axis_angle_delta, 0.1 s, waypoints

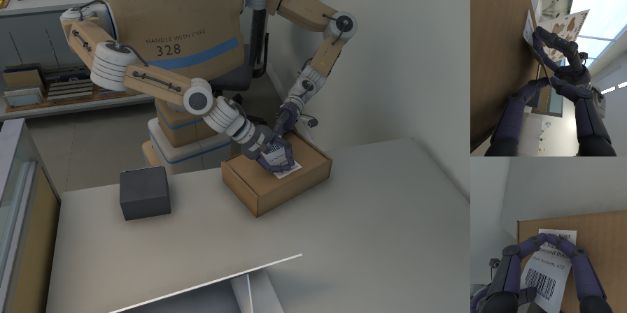R 553 82 90, 36 62 -70, 9 -76 -64, 0, tips 0 -10 146, 0 2 144. L 478 79 117, 59 -80 -8, 17 2 98, 0, tips 0 8 146, 0 -6 146. Base. Camera 1188 -383 832, -66 33 -67, 46 89 -2

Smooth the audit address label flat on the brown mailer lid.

right position: -0.1 0.0 -0.5; rotation: 0.52 0.81 0.27 0.3; thumb: 0.0 0.3 -0.1; index: 0.0 0.2 0.0
left position: 0.0 0.0 0.2; thumb: 0.0 -0.1 0.0; index: 0.0 0.1 0.0
base: 0.0 0.0 0.0
